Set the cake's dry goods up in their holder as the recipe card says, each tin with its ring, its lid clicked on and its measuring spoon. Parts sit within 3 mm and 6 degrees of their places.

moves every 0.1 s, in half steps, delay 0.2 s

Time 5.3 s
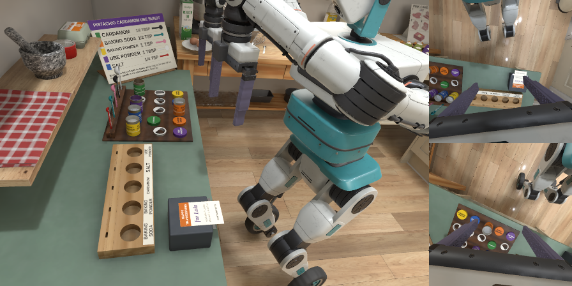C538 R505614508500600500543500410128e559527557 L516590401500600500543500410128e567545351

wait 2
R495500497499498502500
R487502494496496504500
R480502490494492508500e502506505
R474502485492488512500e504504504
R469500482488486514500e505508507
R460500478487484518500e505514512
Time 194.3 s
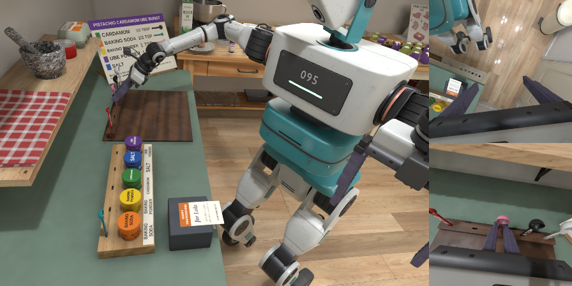C538 R411653505436577491486500599016e519580543 L576590318500600500565500424128e643553305

R501498498500500500484
hold
R500500500
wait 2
R500488500
R498474499e508508502
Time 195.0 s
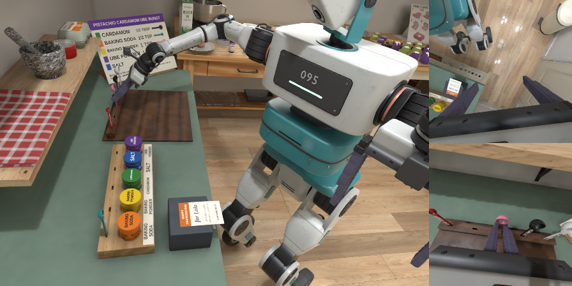C538 R411653505436577491486500599013e519580543 L576590318500600500565500424128e643553305

R500464496e510506503
R501462489
R510468462
R518476433
R522476411
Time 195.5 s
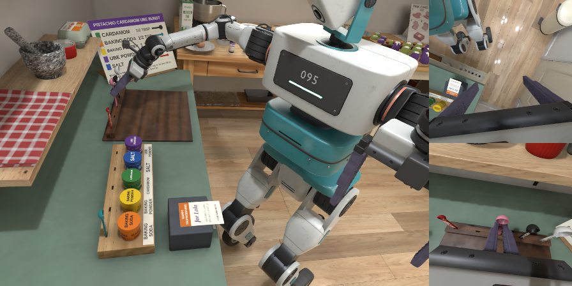C538 R411645503436577491486500599013e520580543 L576590318500600500565500424128e643553305

R525476401499500502500e468498488
R529476398499498502500e460498482
R529476398e451492478
R527476397500498500500
R527476397
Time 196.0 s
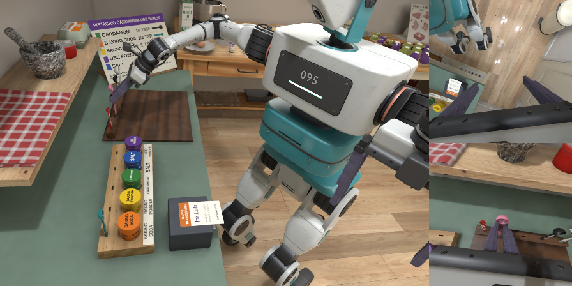C538 R419638477435576491485500599013e513579540 L576590318500600500565500424128e643553305

R527478397500498500500
R527480397
R527482397500498500500
R525484396
R522492394497498501500
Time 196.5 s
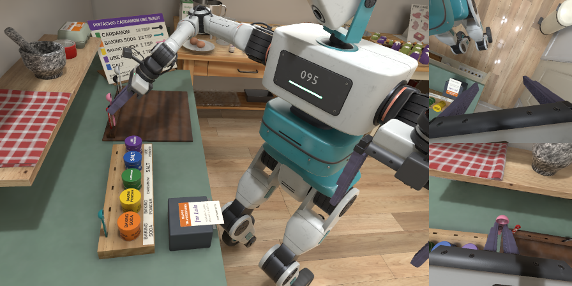C538 R426632449435575490484499599013e494572528 L576590318500600500565500424128e643553305

R520500394e435462398
R521500392499496502500
R520496394
R524498394
R524500394500498500500
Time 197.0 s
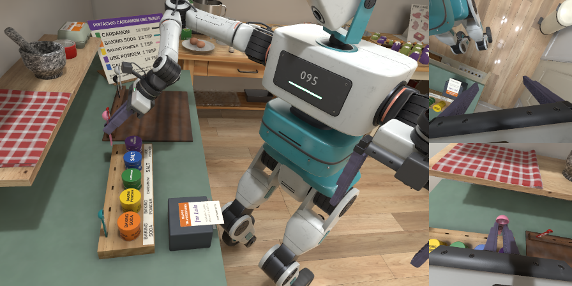C538 R432631419434575488482500598013e475562503 L576590318500600500565500424128e643553305

R522500393e482486384
R522502394e491488388
R522506397497498501500e499500394
R523512400e506512398
R519524413499496502500e510516413
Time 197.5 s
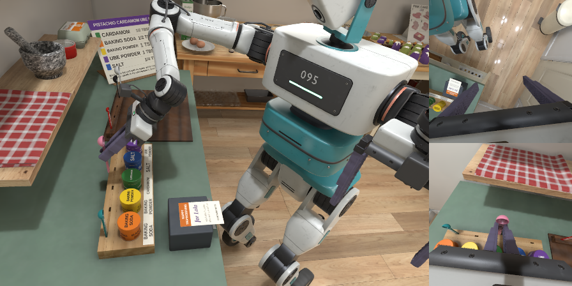C538 R439631390434575488482499598013e468558470 L576590318500600500565500424128e643553305

R514534431
R508540462
R504542487
R499534497
R500520500
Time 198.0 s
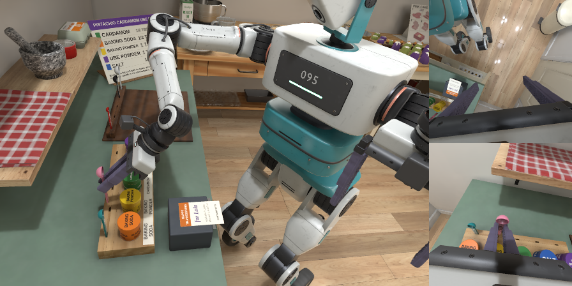C538 R443639372434574487481500598013e470563449 L576590318500600500565500424128e643553305

R500510500
hold
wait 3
R500502500
R503506499500502500500
R503510499
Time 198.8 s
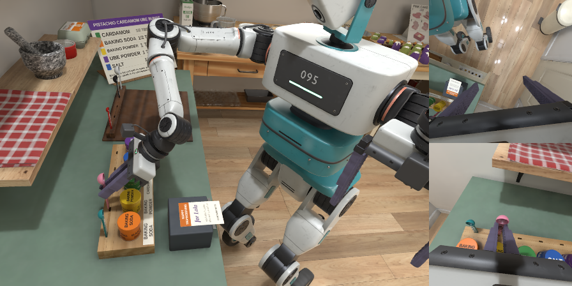C538 R443643371434574487480500598013e470566448 L576590318500600500565500424128e643553305

R502512501
R502512501
R500512500
R500512500
R500512500
